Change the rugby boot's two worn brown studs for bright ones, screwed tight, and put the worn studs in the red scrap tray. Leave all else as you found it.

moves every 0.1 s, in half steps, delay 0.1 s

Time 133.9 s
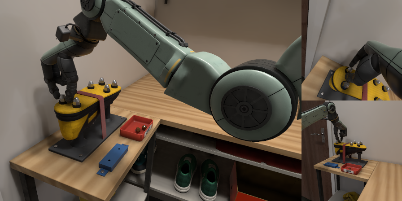C523 R448553367500600500410500544011t519534649i521577650m508552590r487548579e542522308

R500500502500492500500t500505500i500495500
R502500502500490500500t500505500
R500500502500492500500t500505500i501495500
R500500500t500504500i500499500
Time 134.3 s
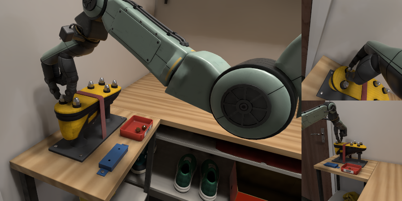C523 R448553367500600500408500540005t520538649i521573650m508552590r487548579e542522309

Rt500501500i500498500
R500500500500502500500t502516495i503483494m500500498r500500499
R500500500500504500500t503531487i506467485m500499496r500500496
R500502498500514500500t505541479i508458477
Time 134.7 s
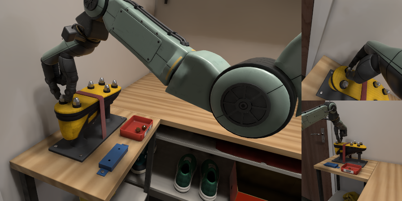C523 R448553367500600500408500539002t520541649i521572650m508552589r487548579e542522309

R500504498500524500500m500500496r500500496
R500504500500536500500t507541479i508459477m500500496r500500497
R500504500500546500500t508540480m500500496r500500497
R500504500500548500500m500500496r500501497
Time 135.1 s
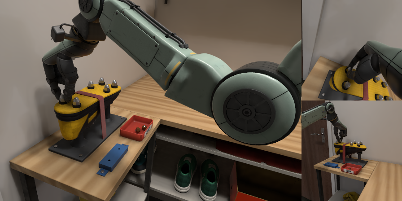C523 R448553367500600500417500555000t517543648i522570650m508552584r487548574e542523307

R500504502500548498500
R500504502500550498500m500500496r500501497
R500504500502550498500
R500504502502544498500t511541480m500501497r500501497
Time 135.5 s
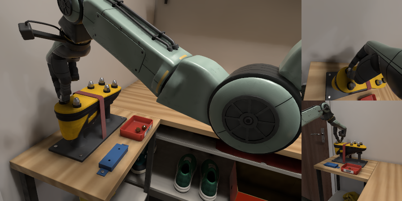C523 R448553367499600499443500582000t516543648i522570650m508552580r487549570e539523302

R500504502500536500500
R502504502500528500500
R502504502500522498500t515541480i508460478m500501499r500501499
R502504502500520498500
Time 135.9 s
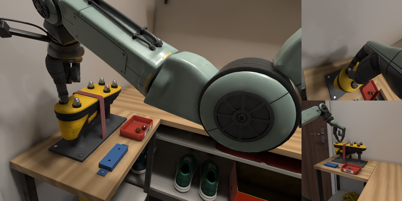C523 R448553367499600500468500595000t513543647i522570650m508553577r486550568e535521300

R502504502502518498500
R502504502500518498500
R502504502500518498500t517541479
R502504502500518500500
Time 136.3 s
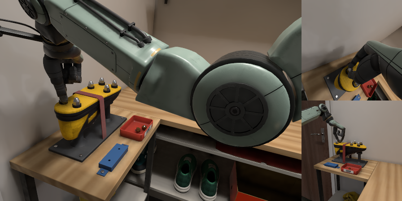C523 R448553367500600500480500598000t513543647i522569650m508554576r486551567e532519300

R502504502500520500500
R502504502500520498500
R502504502500518498500t518542479
hold
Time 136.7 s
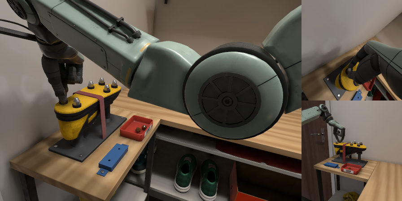C523 R448553367500600500496500600000t513543647i523569650m508554576r486551567e529516300

R502504502500504500500t519542479i507461479
hold
Rt520542478
R500500500500500500500
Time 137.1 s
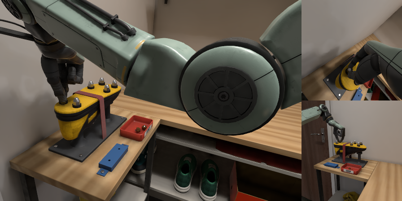C523 R448553367499600500500500600000t513543647i523569650m508554576r486551567e528515300

hold
Rt521542478
hold
Rt519537483i506466483
R500502502t509516495i502485494
R502504502500500498500t499500500i501500500
Rt500500499i500501500
